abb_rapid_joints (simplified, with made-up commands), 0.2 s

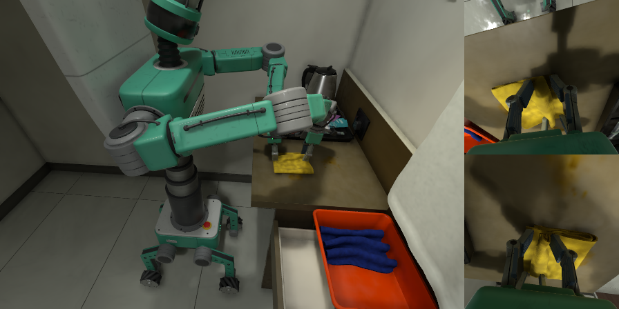R joints 103 -9 56 64 -56 -68 -119, 525 56 791, -9 0 -100, 0 -100 1, 31. L joints 93 19 76 116 -101 -78 98, 401 52 791, 14 0 -99, 1 100 0, 32. Torso joints 219. Base. Camera 287 -686 1400, -7 76 -64, 100 8 -1
T_ROB_R: MoveAbsJ [103.2,-8.7,56.3,64.2,-55.7,-68.1,-119.3], v10, fine, tool0;
T_ROB_R: g_MoveTo 31.3;
T_ROB_L: MoveAbsJ [93.1,19.4,76.4,116.1,-101.2,-78.3,97.6], v10, fine, tool0;
T_ROB_L: g_MoveTo 31.8;
Set_torso [219.0];
Set_base [0.0,0.0,0.0];

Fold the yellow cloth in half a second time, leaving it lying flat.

T_ROB_R: MoveAbsJ [103.1,-8.9,56.3,63.8,-55.6,-68.1,-119.3], v10, fine, tool0;
T_ROB_R: g_MoveTo 31.2;
T_ROB_L: MoveAbsJ [93.1,19.6,76.3,116.1,-101.3,-78.2,97.5], v10, fine, tool0;
